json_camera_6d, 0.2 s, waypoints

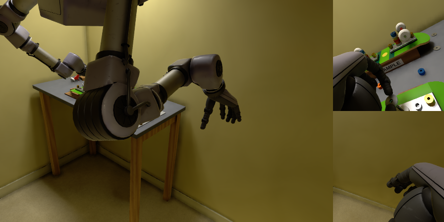R 163 35 762, -8 90 43, 77 -21 60, 96, tips 15 -12 123, 26 105 124, 5 106 125, -16 106 122, -40 102 103. L -403 -131 1314, 6 86 51, -41 49 -77, 7, tips 16 -29 109, 22 -58 110, 5 -45 64, -12 -42 57, -28 -39 52. Base. Camera 1348, 8 -90 -43
{"right": {"position": [0.163, 0.035, 0.762], "rotation": [-0.632, -0.379, 0.676, 0.770, -0.212, 0.601], "gripper": 0.096, "thumb": [0.015, -0.012, 0.123], "index": [0.026, 0.105, 0.124], "middle": [0.005, 0.106, 0.125], "ring": [-0.016, 0.106, 0.122], "little": [-0.040, 0.102, 0.103]}, "left": {"position": [-0.403, -0.131, 1.314], "rotation": [0.911, 0.162, -0.379, -0.408, 0.489, -0.771], "gripper": 0.007, "thumb": [0.016, -0.029, 0.109], "index": [0.022, -0.058, 0.110], "middle": [0.005, -0.045, 0.064], "ring": [-0.012, -0.042, 0.057], "little": [-0.028, -0.039, 0.052]}, "base": [0.000, 0.000, 0.000]}

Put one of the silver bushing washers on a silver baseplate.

{"right": {"position": [0.163, 0.035, 0.762], "rotation": [-0.632, -0.379, 0.676, 0.770, -0.212, 0.602], "gripper": 0.096, "thumb": [0.015, -0.012, 0.123], "index": [0.026, 0.105, 0.124], "middle": [0.005, 0.106, 0.125], "ring": [-0.016, 0.106, 0.122], "little": [-0.040, 0.102, 0.103]}, "left": {"position": [-0.403, -0.128, 1.316], "rotation": [0.911, 0.162, -0.379, -0.408, 0.489, -0.771], "gripper": 0.000, "thumb": [0.017, -0.035, 0.108], "index": [0.022, -0.053, 0.108], "middle": [0.005, -0.045, 0.064], "ring": [-0.011, -0.041, 0.058], "little": [-0.027, -0.039, 0.053]}, "base": [0.000, 0.000, 0.000]}
